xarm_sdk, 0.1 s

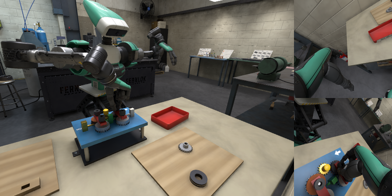R 442 -317 136, 1 1 -100, -14 99 1, 8, tips 15 31 125, 17 63 126, 6 45 63, -10 43 56, -22 42 51. L 380 228 252, 1 0 -100, -100 0 -1, 96, tips 15 12 123, 21 -106 124, 4 -106 125, -13 -107 122, -28 -104 102. Base. Camera 828 -694 383, -50 78 -36, 83 55 3
right.set_servo_cartesian([441.6, -317.2, 136.2, 179.7, 0.5, -172.2])
right.set_gripper_position(74)
right.move_thumb(15.4, 30.6, 124.5)
right.move_index(17.1, 62.9, 125.7)
right.move_middle(6.3, 44.9, 63.1)
right.move_ring(-9.9, 43.2, 55.8)
right.move_little(-21.9, 42.0, 50.6)
left.set_servo_cartesian([379.7, 228.0, 251.8, -179.7, 0.1, -90.0])
left.set_gripper_position(850)
left.move_thumb(15.0, 12.0, 123.1)
left.move_index(21.1, -105.7, 124.2)
left.move_middle(4.0, -106.2, 125.3)
left.move_ring(-12.6, -106.9, 121.5)
left.move_little(-28.2, -104.4, 102.2)
base.move(0.0, 0.0, 0.0)

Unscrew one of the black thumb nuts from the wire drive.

right.set_servo_cartesian([439.4, -317.3, 136.9, 179.7, 0.0, -144.2])
right.set_gripper_position(0)
right.move_thumb(21.1, 51.7, 117.5)
right.move_index(19.3, 41.9, 117.7)
right.move_middle(6.3, 45.0, 63.1)
right.move_ring(-10.0, 43.4, 55.6)
right.move_little(-21.6, 42.0, 50.5)
left.set_servo_cartesian([378.7, 228.1, 252.1, -179.6, 0.0, -90.0])
base.move(-0.1, -0.1, 0.0)
